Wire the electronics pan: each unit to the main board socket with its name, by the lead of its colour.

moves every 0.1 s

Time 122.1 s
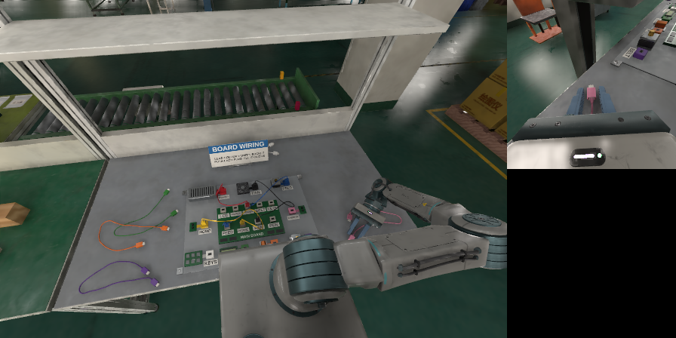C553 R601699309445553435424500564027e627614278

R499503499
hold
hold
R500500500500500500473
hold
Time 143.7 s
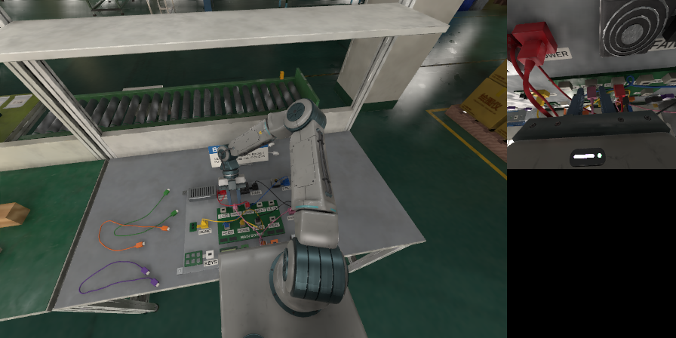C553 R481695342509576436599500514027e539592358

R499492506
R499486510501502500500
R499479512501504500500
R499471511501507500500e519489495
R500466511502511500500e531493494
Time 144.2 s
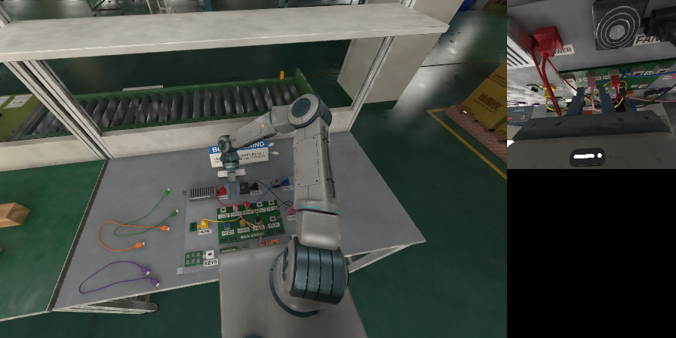C553 R481685348505577437600500508027e543588356

R506470516503515500500e536494492
R512476522503517500500e533491490
R516485528503518500500e533497491
R518492531503518500500e531504493
R520497532502518499500e526503493
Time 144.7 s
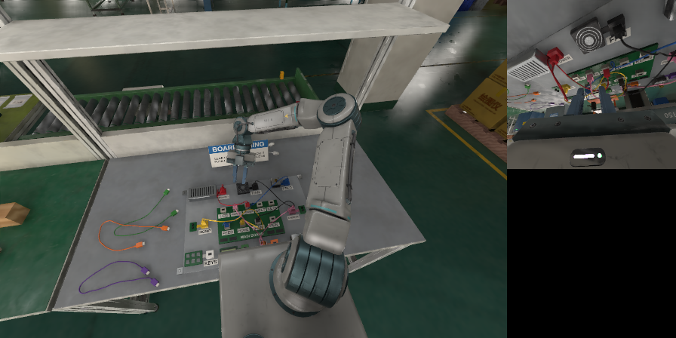C553 R486674359488581442598500479027e561585351

R520500532503518499500e521501493
R520501531503518499500e524507493
R521502532503518499500e522509494
R521502532503518498500e517505494
R520502532503518498500
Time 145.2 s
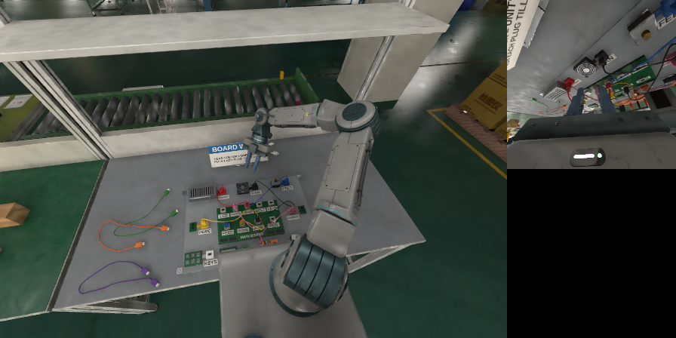C553 R499674378470584455583500445027e573588347

R520502532503518498500e512502495
R520502532503518498500e514509496
R520502532502517497500e512510497
R520502533502518497500
R520502532502518497500
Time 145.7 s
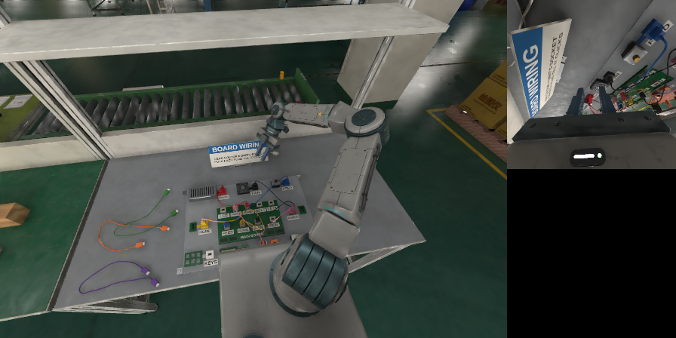C553 R510675396461587471560500420027e579591345

R521502532502518497500
R521501533502518497500
R520502532502518497500e504508500
R519504532502517497500e504513501
R520507531501518497500
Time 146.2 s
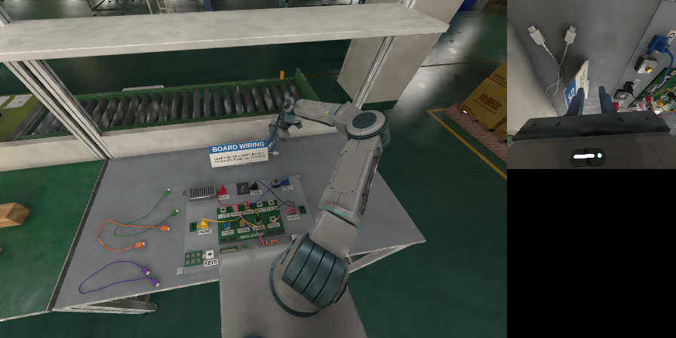C553 R522676414459590487530500404027e580594345

R519512530501518497500
R517518527501518497500
R512522520501518497500
R507523512501517496500
R504520505500517496500
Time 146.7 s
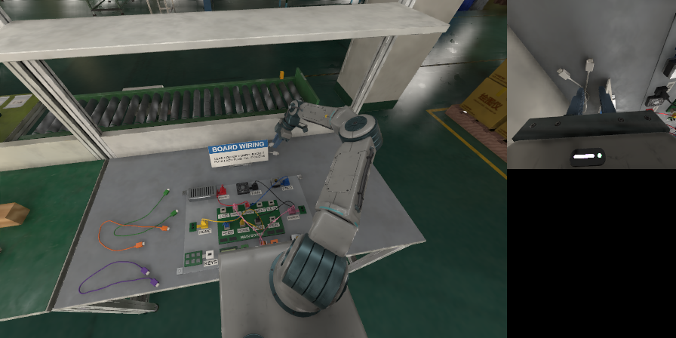C553 R530686426462593501496500400027e578598347

R501515502500516497500
R500509500500512498500
R500505499500508498500
R500503500500505499500
R500502500
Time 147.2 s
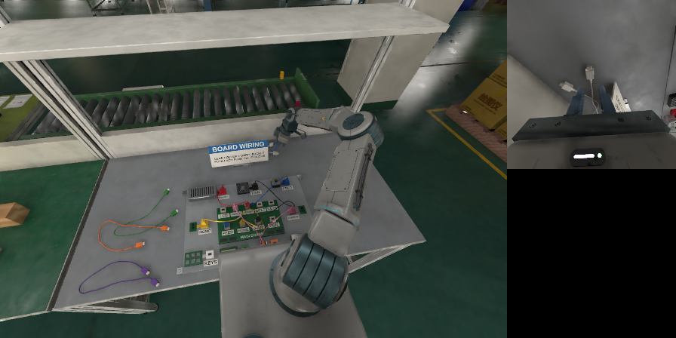C553 R530691426467594508475500403027e577596347

R500500500500501500500
hold
hold
hold
R503504499
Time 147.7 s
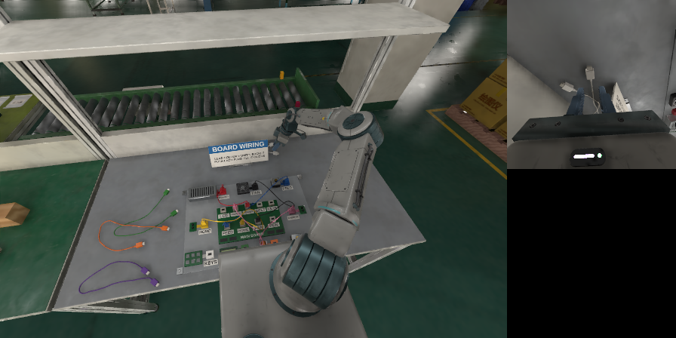C553 R530691426467594509475500403027e577596347

R505508499
R506511499
R506512499500499500500
R505512499
R503512499
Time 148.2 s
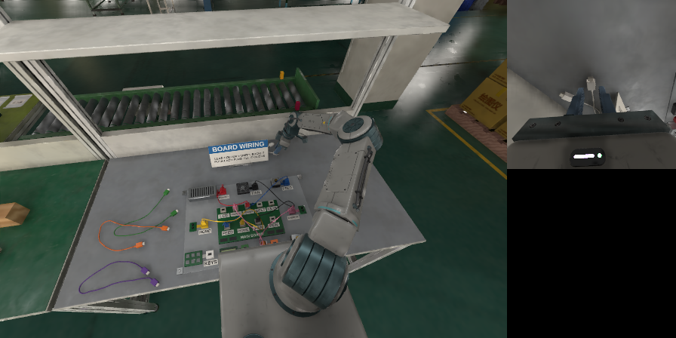C553 R533697426467594508475500403027e578600347

R501511499
R500509500
R499506501
R499503500
hold
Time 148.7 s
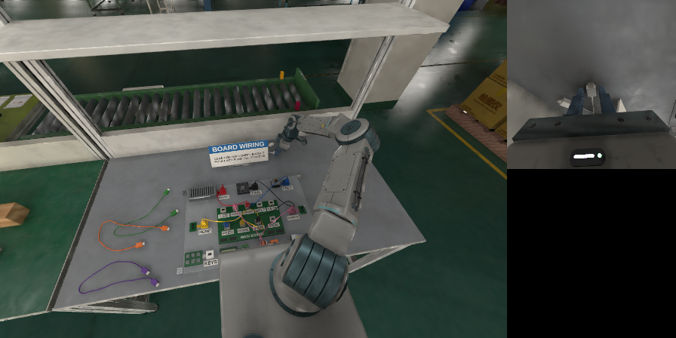C553 R533701426467594508475500403027e578602348

R500500500
R500500500500500500473
hold
R500500500
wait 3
R502496500
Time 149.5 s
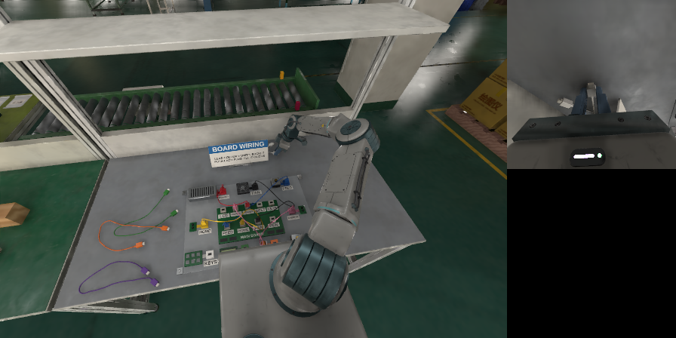C553 R533701426467594508475500403016e578602348

R506491499500501500500
R513489496500502500500
R521489494500503500500
R531491493500503500500
R537494491500503500500
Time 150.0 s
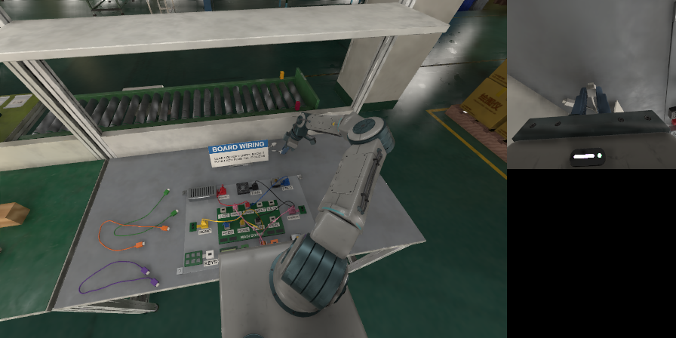C553 R543696423467594510472500404016e584598344

R542497490500503500500
R544498489499503500500
R545499489499503500500
R545500489500504500500
R545500488500504500500
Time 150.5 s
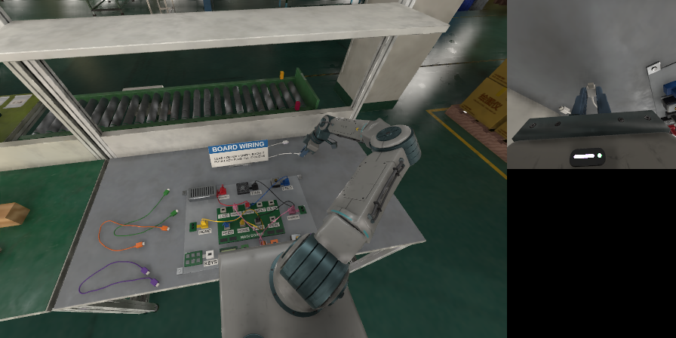C553 R569695417468594512465500406016e596597334

R544500486500503500500
R543500483500503500500
R541500480500503500500
R539500476500503500500
R536500472500503500500
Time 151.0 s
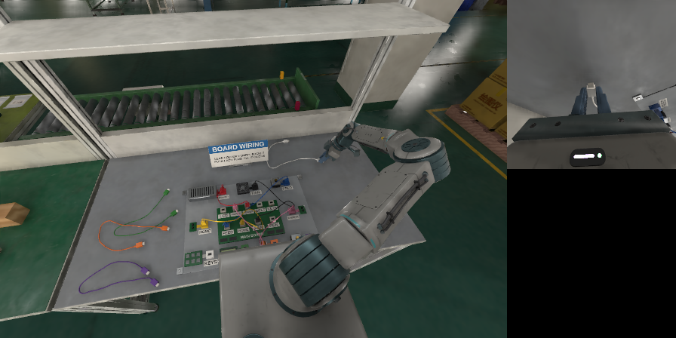C553 R590695407468594514460500408016e607596322

R534499468500503500500
R531499465500503500500
R528500464500503500500e517492467
R526500463499503500500e516494466
R526499461499503500500e514492466
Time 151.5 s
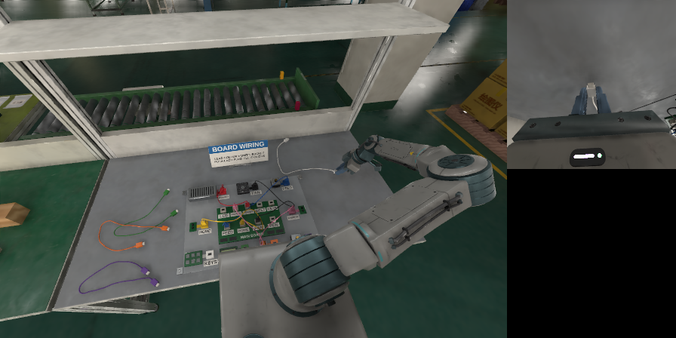C553 R608695386470594515454500411016e616592305

R526500461500503500500
R525500461500503500500
R525500461500503500500
R525500462500503500500
R525500462500503500500
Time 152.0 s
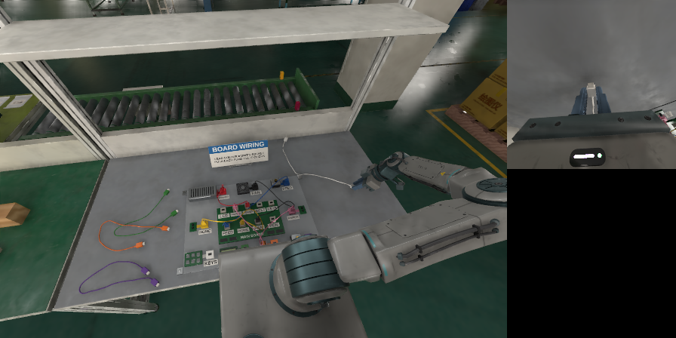C553 R620695366471594518449500414016e622588286

R525500461499503500500
R525501462499504500500
R523503466500504500500
R520504471500503500500
R516506476500503500500
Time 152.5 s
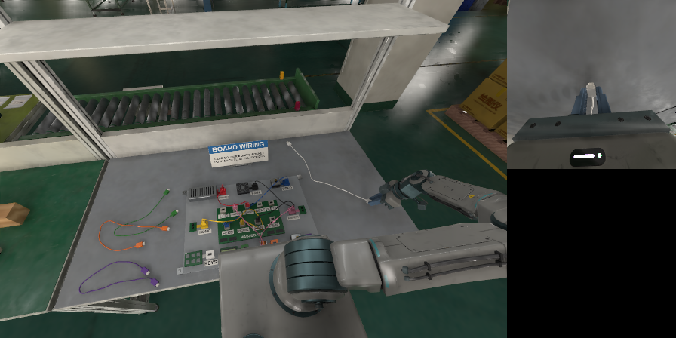C553 R634697346472594519443500418016e623588270

R514507481500503500500
R510508487500502500500
R507509492
R504507496
R502504499500501500510
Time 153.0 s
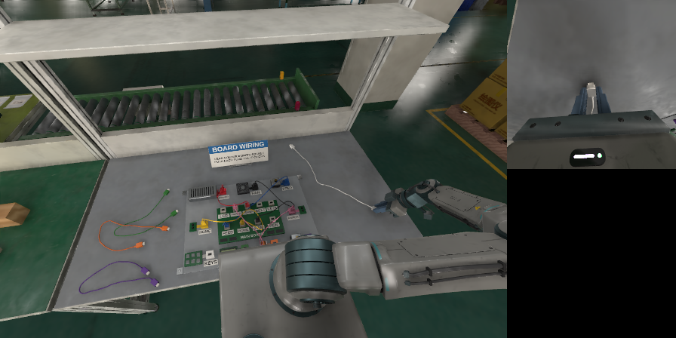C553 R638701340472594520441500419017e624591266

R501502500500501500505
R500502500499500499500
R499504500496500494500
R498506501492500489500
R498504502490500486500
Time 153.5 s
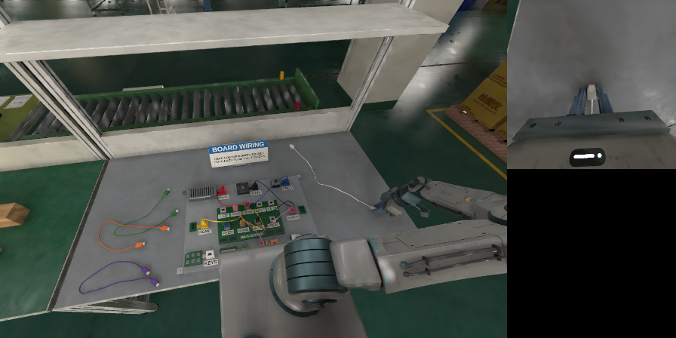C553 R638703340483598512441500419021e623586272

R499500501489500485500e485474538
R500498499490500486500
R500498499490500486500
R500498500489500486500
R500498501489500486500
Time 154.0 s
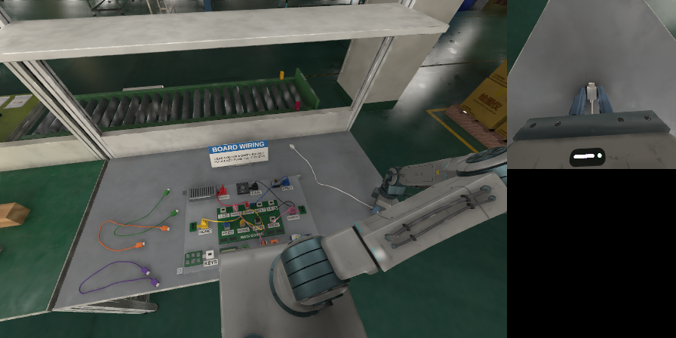C553 R638702340507600495441500420021e613574293

R500498499490500486500
R501498499490499486500
R501499499490499486500
R501499500490500485500
R501498500489500485500
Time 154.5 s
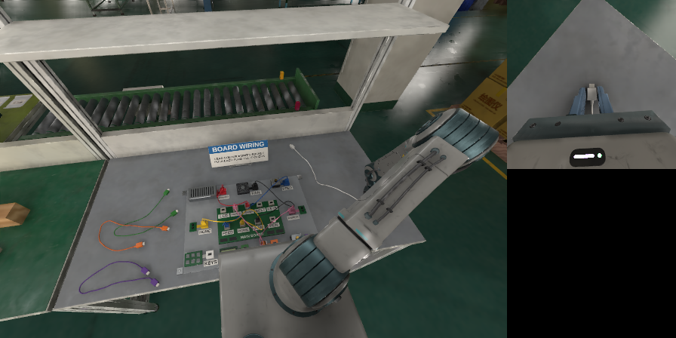C553 R638701340535590475441500419021e600571315

R500498499489500486500
R501498499490500486500
R501498499490500486500
R501499500490500486500
R501499500490500486500
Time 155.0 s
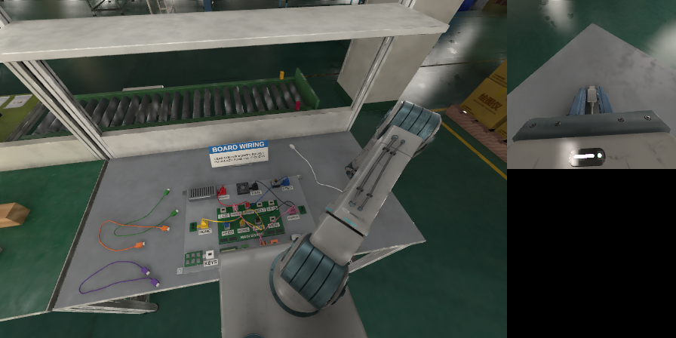C553 R639701340556572459441500419021e590577331

R501499500490500486500
R501499499490500486500
R500500499492500489500
R500501500495500493500
hold
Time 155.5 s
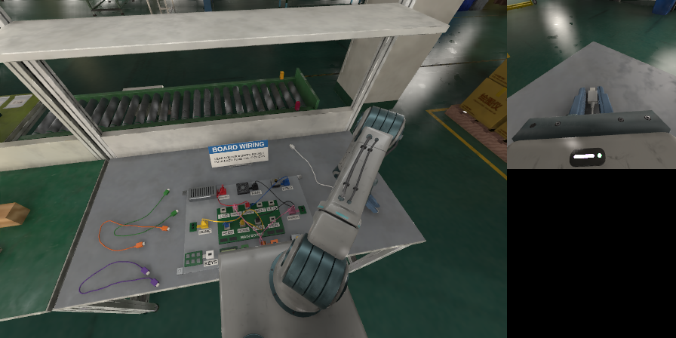C553 R639701340568553450441500419021e582587341

hold
hold
R500500500500500500479
hold
hold
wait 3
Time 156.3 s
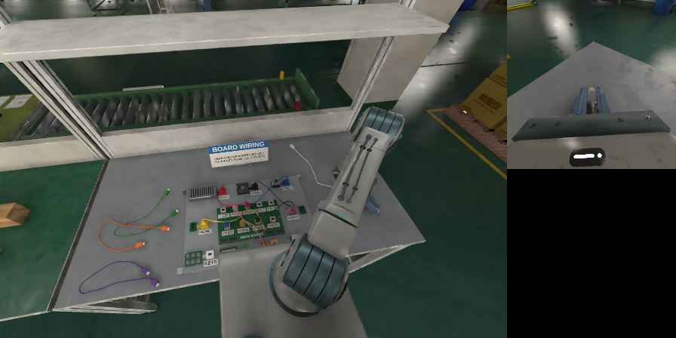C553 R639701340568553450441500419016e582587342

R500500500500500500510
R500500500500500500507
hold
hold
R499500500
R498500501
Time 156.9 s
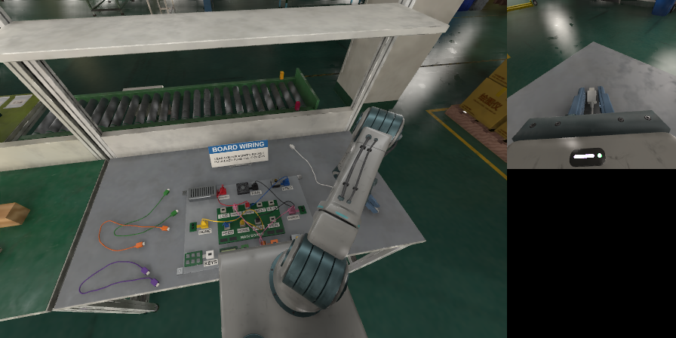C553 R639701340568553450441500419023e582587342

R497500502
R496500502
hold
hold
R500500500500500500477
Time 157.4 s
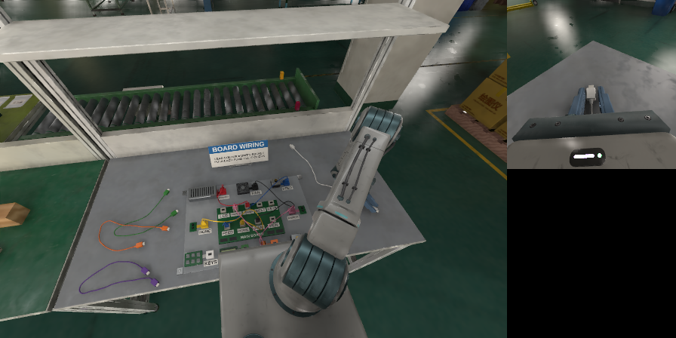C553 R637701340568553450441500419023e582587342

hold
hold
hold
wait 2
R500495500
R500489500500499501500
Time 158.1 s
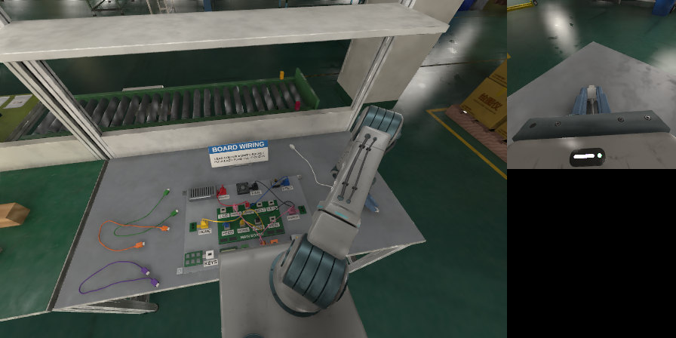C553 R637699341569553450441500419016e581587342

R500481500501496502500
R499475500503493504500
R496470501504490506500
R492468501504488507500
R487469502504486508500
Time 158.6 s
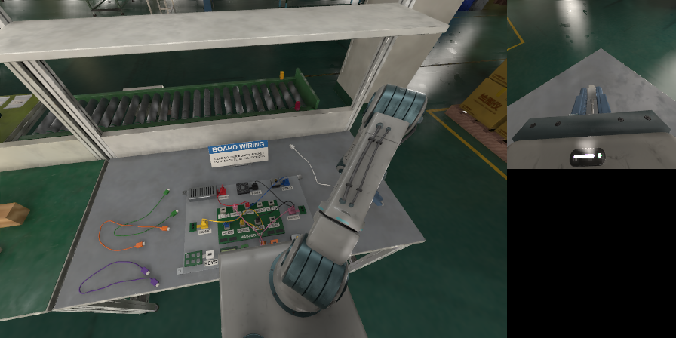C553 R636686341570561464454500411016e578568334

R483472504503485509500
R478477505503485510500
R473482506503485511500
R469488507502485511500e490473476
R468492507502484510500e491479479
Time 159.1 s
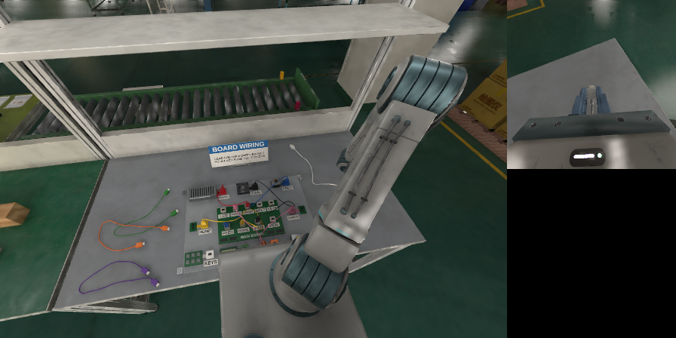C553 R621674345563577490484500401016e571549321

R468496508501484510500
R467498508501485511500
R467499508500485511500
R466500507499485511500
R466500506499485511500
